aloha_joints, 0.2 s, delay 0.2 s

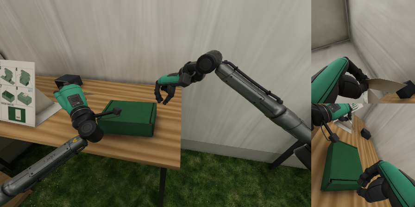R joints 81 34 -52 97 73 -69 -2, 597 -29 935, 11 13 -99, 58 80 17, 5, tips 15 37 125, 23 56 125, 6 57 125, -10 40 66, -21 39 59. L joints 43 45 -41 116 -55 -87 74, 608 328 966, 67 67 -32, -26 -19 -95, 0, tips 14 -40 124, 24 -48 125, 5 -52 125, -10 -43 56, -22 -42 51. Torso joints 151. Base. Head 0 21. Camera 205 0 1204, 81 0 -59, 0 -100 0
[0.746, 0.784, -0.717, 2.017, -0.962, -1.517, 1.298, 0.00, 0.014, -0.040, 0.124, 0.024, -0.048, 0.125, 0.005, -0.052, 0.125, -0.010, -0.043, 0.056, -0.022, -0.042, 0.051, 1.422, 0.594, -0.902, 1.691, 1.276, -1.210, -0.031, 0.05, 0.015, 0.037, 0.125, 0.023, 0.056, 0.125, 0.006, 0.057, 0.125, -0.010, 0.040, 0.066, -0.021, 0.039, 0.059, 0.151, 0.000, 0.000, 0.000, -0.001, 0.375]

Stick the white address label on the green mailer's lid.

[0.830, 0.537, -0.893, 1.955, -1.141, -1.626, 1.175, 0.00, 0.019, -0.057, 0.117, 0.023, -0.045, 0.123, 0.005, -0.044, 0.120, -0.010, -0.043, 0.056, -0.022, -0.042, 0.051, 1.486, 0.488, -0.909, 1.470, 1.373, -1.247, -0.258, 0.05, 0.015, 0.036, 0.124, 0.023, 0.057, 0.125, 0.006, 0.056, 0.125, -0.010, 0.040, 0.066, -0.020, 0.039, 0.059, 0.151, 0.000, 0.000, 0.000, 0.002, 0.378]
